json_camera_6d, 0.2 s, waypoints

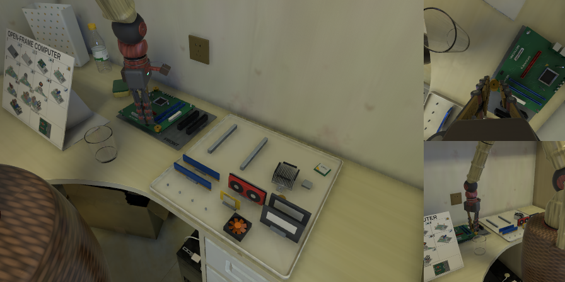R -210 -85 848, 0 74 67, 5 -67 74, 22. Base. Camera 1379, 0 -73 -68
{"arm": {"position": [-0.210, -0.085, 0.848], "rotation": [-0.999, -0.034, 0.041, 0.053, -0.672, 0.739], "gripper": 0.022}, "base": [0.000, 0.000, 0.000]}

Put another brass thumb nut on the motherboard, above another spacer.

{"arm": {"position": [-0.242, -0.103, 0.864], "rotation": [-0.940, 0.230, -0.252, -0.341, -0.635, 0.693], "gripper": 0.019}, "base": [0.000, 0.000, 0.000]}
